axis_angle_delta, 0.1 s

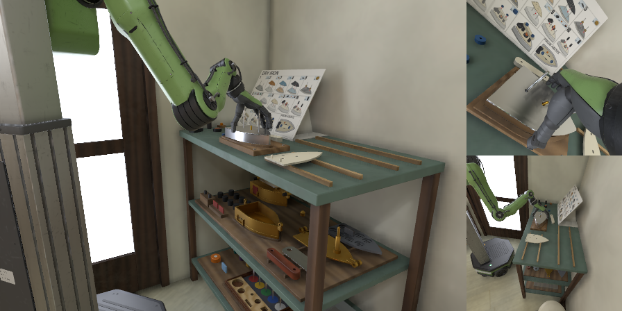R 476 -364 861, -7 -8 -99, 78 -63 -1, 96, tips 15 -21 118, 22 114 119, 4 116 120, -13 115 116. Base. Camera -547 -669 1050, 91 33 -26, 34 -94 -1

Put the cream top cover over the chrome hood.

position: 0.0 0.0 1.6; rotation: -0.70 -0.02 -0.72 0.7; thumb: 0.0 -0.1 0.0; index: -0.1 0.1 0.0; middle: 0.0 0.0 0.0; ring: 0.0 0.0 0.0
base: 0.0 0.0 0.0
